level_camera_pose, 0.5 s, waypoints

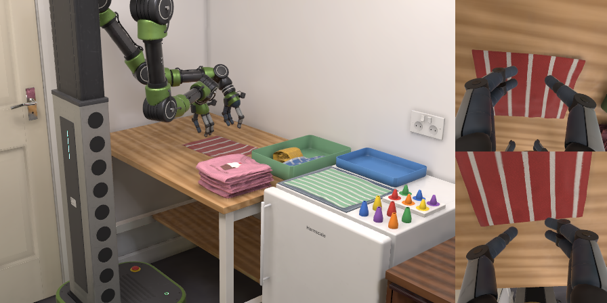R -109 852 2720, 11 99 9, 64 0 -77, 44, tips 0 -31 146, 12 30 146, -12 30 147. L 29 851 2836, 10 99 9, 64 0 -77, 44, tips 0 31 146, 12 -30 147, -12 -30 147. Base. Camera 956, 0 33 94, 100 0 0
R473713930511599509564500423044t500500500i500500500m500500500 L507713959510599509564500423044t500500500i500500500m500500500 B500500500

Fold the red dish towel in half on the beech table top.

R474727931505600504565500424044 L509727960505600504564500424044i500499500m500499500
